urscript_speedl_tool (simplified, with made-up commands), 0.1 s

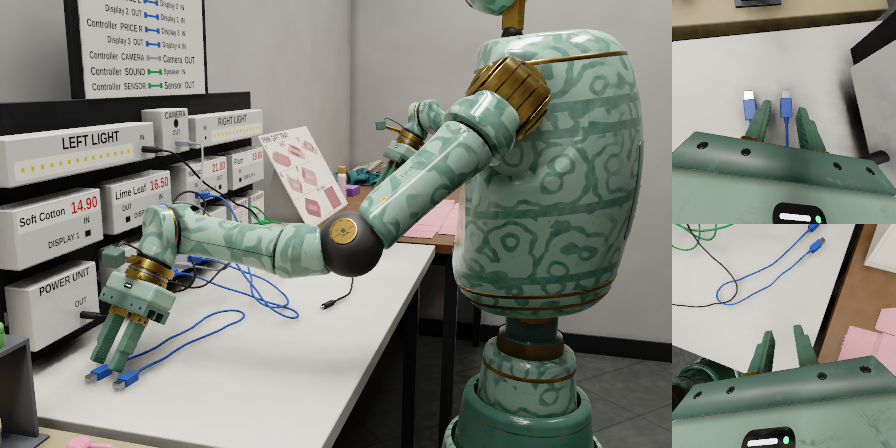R 115 270 1631, -51 85 -12, -24 -1 97, 28. L -330 400 890, -36 83 -43, -78 -1 63, 36. Base. Camera 425, 0 22 98, 100 0 0

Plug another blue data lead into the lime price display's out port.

right: speedl(in_tool([0.000, 0.000, 0.000, 0.00, 0.00, 0.00]), a=5)
right: rq_move(191)
left: speedl(in_tool([-0.007, 0.002, 0.012, 0.00, 0.00, 0.00]), a=5)
left: rq_move(172)
set_base([0.000, 0.000, 0.00])
